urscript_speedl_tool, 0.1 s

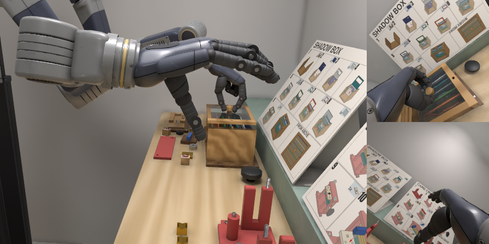R 68 113 429, 70 71 8, 70 -71 8, 96, tips 15 -12 123, 21 106 124, 4 106 125, -13 107 122, -28 104 102. L 145 257 929, 2 100 1, -100 2 5, 14, tips 15 -31 124, 23 -60 125, 6 -59 125, -10 -43 56, -22 -42 51. Base. Camera 406, 1 31 95, 100 -3 0

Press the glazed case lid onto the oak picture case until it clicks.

speedl(in_tool([0.000, 0.000, 0.000, 0.00, 0.00, 0.00]), a=5) # right
rq_move(0) # right
set_thumb([0.000, 0.000, 0.000]) # right
set_index([0.000, 0.000, 0.000]) # right
set_middle([0.000, 0.000, 0.000]) # right
set_ring([0.000, 0.000, 0.000]) # right
set_little([0.000, 0.000, 0.000]) # right
speedl(in_tool([0.002, -0.003, 0.019, 0.00, 0.00, 0.00]), a=5) # left
rq_move(255) # left
set_thumb([0.000, 0.000, 0.000]) # left
set_index([0.000, 0.000, 0.000]) # left
set_middle([0.000, 0.000, 0.000]) # left
set_ring([0.000, 0.000, 0.000]) # left
set_little([0.000, 0.000, 0.000]) # left
set_base([0.000, 0.000, 0.00])
